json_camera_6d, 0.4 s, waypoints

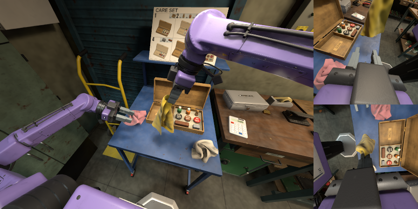R 57 -20 389, -25 67 70, 17 -68 71, 2. L -133 61 528, 92 33 20, -8 69 -72, 37. Base. Camera 1412, 0 -72 -69
{"right": {"position": [0.057, -0.020, 0.389], "rotation": [-0.953, -0.296, -0.058, 0.170, -0.684, 0.709], "gripper": 0.002}, "left": {"position": [-0.133, 0.061, 0.528], "rotation": [0.375, -0.649, -0.662, -0.084, 0.688, -0.721], "gripper": 0.037}, "base": [0.000, 0.000, 0.000]}

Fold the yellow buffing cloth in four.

{"right": {"position": [0.058, -0.019, 0.389], "rotation": [-0.953, -0.297, -0.057, 0.170, -0.684, 0.709], "gripper": 0.000}, "left": {"position": [-0.133, 0.061, 0.528], "rotation": [0.375, -0.649, -0.662, -0.084, 0.688, -0.721], "gripper": 0.037}, "base": [0.000, 0.000, 0.000]}
